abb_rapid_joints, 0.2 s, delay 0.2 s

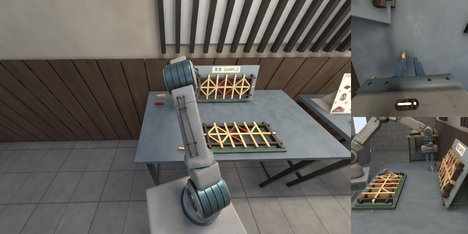R joints -6 41 -27 81 19 63 69, 637 -109 76, 0 0 -100, -100 5 0, 24. Torso joints 451. Base. Camera 1 128 622, 66 -19 -73, -28 -96 0
MoveAbsJ [-6.2,40.6,-26.8,81.1,19.0,63.1,69.3], vmax, fine, tool0;
g_MoveTo 23.9;
Set_torso [450.7];
Set_base [0.0,0.0,0.0];

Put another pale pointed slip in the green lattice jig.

MoveAbsJ [-8.0,44.0,-26.7,76.7,20.5,64.0,75.6], vmax, fine, tool0;
